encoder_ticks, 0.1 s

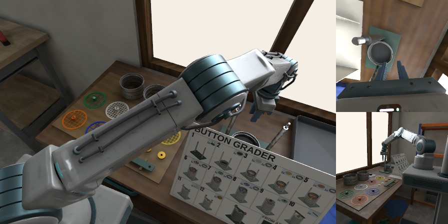R joints 46 65 21 54 -21 64 -130, 606 -415 164, 0 0 -100, 98 22 0, 28. Torso joints 588. Base. Camera 59 -264 753, 59 21 -78, 35 -94 2
2573,2788,2288,2658,1806,2780,569,28,588,0,0,2048

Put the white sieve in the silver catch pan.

2584,2742,2320,2649,1795,2843,577,28,588,0,0,2048
